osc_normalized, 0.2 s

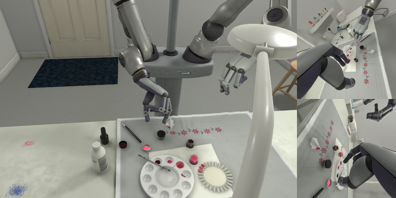R 589 -79 840, 64 -6 -77, 25 96 13, 22, tips 17 20 137, 25 81 138, 5 36 99, -11 30 88. L 526 183 949, 5 -4 -100, -62 79 -6, 50, tips 17 -19 137, 26 -85 138, 6 -85 138, -11 -30 88. Camera 1174 -88 1372, -80 -3 -60, -4 100 1

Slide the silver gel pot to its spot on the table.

[0.010, 0.083, -0.091, -0.016, 0.004, 0.019, 0.58, 0.000, 0.000, 0.000, 0.000, 0.000, 0.000, 0.000, 0.000, 0.000, 0.000, 0.000, 0.000, -0.001, 0.008, 0.008, 0.000, 0.000, 0.000, 0.05, 0.000, 0.000, 0.000, 0.000, 0.000, 0.000, 0.000, 0.000, 0.000, 0.000, 0.000, 0.000]
